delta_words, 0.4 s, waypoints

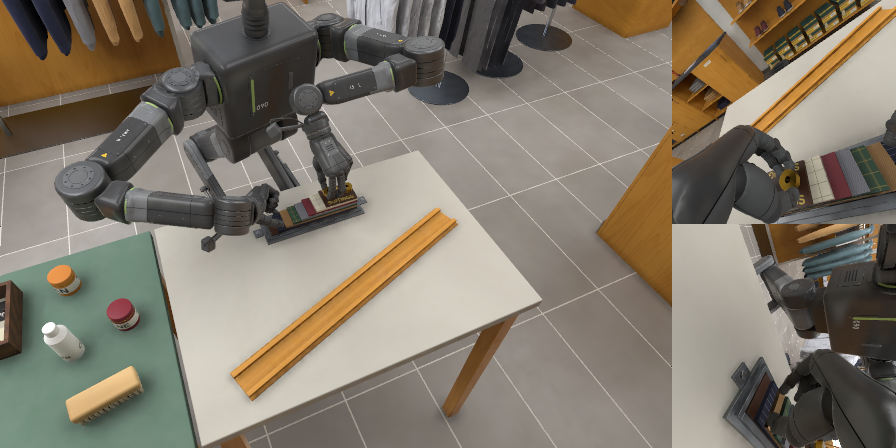R -148 832 727, 57 79 24, -40 0 92, 14, tips 15 26 124, 15 67 125, 7 44 74, -10 40 66, -22 39 60. L -19 792 779, 0 100 0, -60 0 80, 18, tips 15 -28 124, 24 -61 125, 6 -61 125, -10 -43 56, -22 -42 51. Base. Camera 872, 0 76 65, 100 0 0

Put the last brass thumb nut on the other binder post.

R down 6 open 1t500500500i500500500m500500500r500500500l500500500 L left 1 down 3 close 15t501478492i497511496m500510495r500500500l501501501 B500500500
